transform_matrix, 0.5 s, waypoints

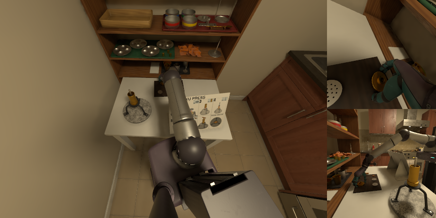R 776 -111 24, 0 0 -100, 93 36 0, 72, tips 15 3 125, 24 90 125, 7 90 125, -10 41 65, -21 39 60. Base. Camera 9 132 835, 49 -16 -86, -31 -95 0
matrix: -0.364 0.931 -0.003 0.776 0.931 0.364 -0.004 -0.111 -0.003 -0.004 -1.000 0.024; gripper: 0.072; thumb: 0.015 0.003 0.125; index: 0.024 0.090 0.125; middle: 0.007 0.090 0.125; ring: -0.010 0.041 0.065; little: -0.021 0.039 0.060
base: 0.000 0.000 0.000

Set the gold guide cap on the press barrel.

matrix: -0.364 0.931 -0.003 0.776 0.931 0.364 -0.004 -0.110 -0.003 -0.004 -1.000 0.024; gripper: 0.058; thumb: 0.015 0.008 0.125; index: 0.024 0.080 0.125; middle: 0.007 0.081 0.125; little: -0.021 0.039 0.059
